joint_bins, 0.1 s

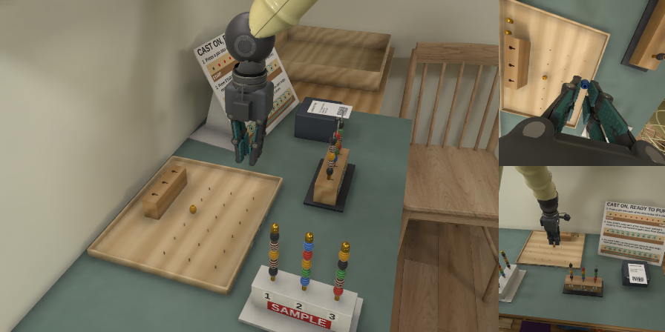R joints 141 2 8 100 -11 -41 -82, 769 -164 964, 1 0 -100, -100 -9 -1, 15. Torso joints 603. Base. Camera 454 513 1443, 35 -75 -57, -91 -42 0

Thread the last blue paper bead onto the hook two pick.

137 133 124 137 125 128 125 21 128 128 128 128
